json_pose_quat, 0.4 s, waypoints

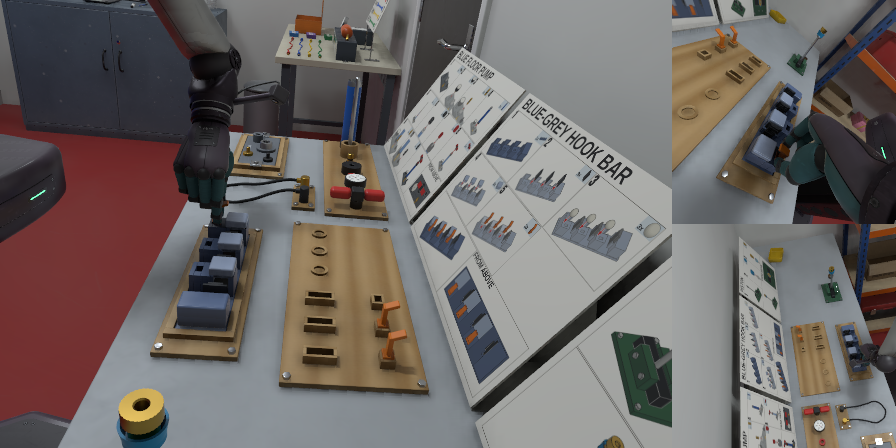R 338 233 51, 5 -2 -100, 23 -97 3, 1, tips 14 35 123, 16 57 125, 6 45 63, -10 42 56, -22 41 51. Camera 626 -427 424, -14 87 -47, 97 21 10
{"arm": {"position": [0.338, 0.233, 0.051], "rotation": [0.014, 0.993, 0.115, 0.025], "gripper": 0.001, "thumb": [0.014, 0.035, 0.123], "index": [0.016, 0.057, 0.125], "middle": [0.006, 0.045, 0.063], "ring": [-0.010, 0.042, 0.056], "little": [-0.022, 0.041, 0.051]}}

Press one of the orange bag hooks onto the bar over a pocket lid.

{"arm": {"position": [0.339, 0.234, 0.059], "rotation": [0.016, 0.993, 0.115, 0.021], "gripper": 0.011, "thumb": [0.014, 0.027, 0.124], "index": [0.015, 0.067, 0.125], "middle": [0.006, 0.045, 0.065], "ring": [-0.010, 0.041, 0.058], "little": [-0.022, 0.040, 0.053]}}
